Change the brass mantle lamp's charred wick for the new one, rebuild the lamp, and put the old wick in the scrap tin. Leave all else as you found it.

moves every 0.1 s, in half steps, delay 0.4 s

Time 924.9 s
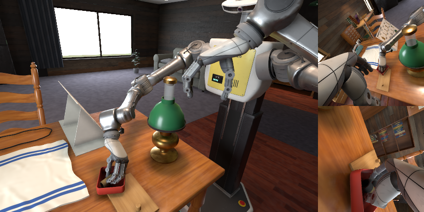C524 R460634374469587461577499437022t515531634i525568635m507569634r489564631e479574490 L534538359500600500598500481073t511494634i525405636m506405635r489404632e626535323

R500498503500502500500t500501500i500499500m500499500r500499500
Rt500499500i500501500m500501500r500501500
R500500503500500500500i500501500
Ri500501500m500501500r500502500
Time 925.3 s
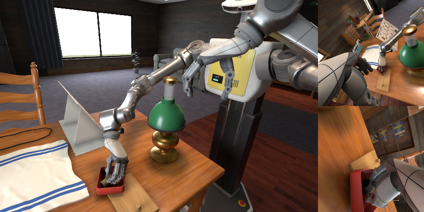C524 R460634374469587461577499437022t515531634i525568635m507569635r489564631e479574490 L534538359500600500598500481073t511494634i525405636m506405635r489404632e626535323

R502498501t500500499i500502500m500501500r500502500
Rt499496500i500506500m500505500r500506500
Rt499493500i500512500m500509500r500510500
R502492501i500512500m500507501r500511500
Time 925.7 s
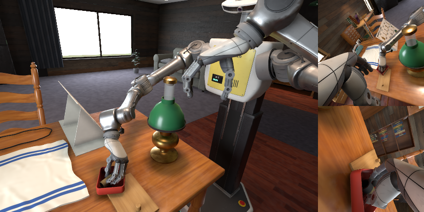C524 R459634374469587461577499436026t515528634i525569635m507570635r489565631e479575490 L534538359500600500598500481073t511494634i525405636m506405635r489404632e626535323

R503478502t500498501i500510500r500509500
R502456504t500499500i500503500m499501500
R502436504t499497500i500502500m499504500r500506500
R505424506t499493500i500503500m500508500r500508500
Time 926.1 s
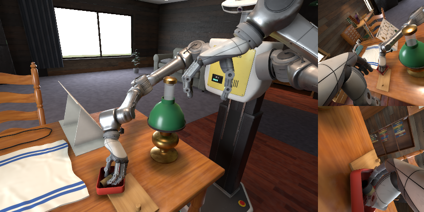C524 R459634374469587461577499436034t514524634i525575635m507575635r489571631e479574490 L534538359500600500598500481073t511494634i525405636m506405635r489404632e626535323

R507418510t499492500i500506500m500509500r500509500
R512418514
R514424518
R515440521
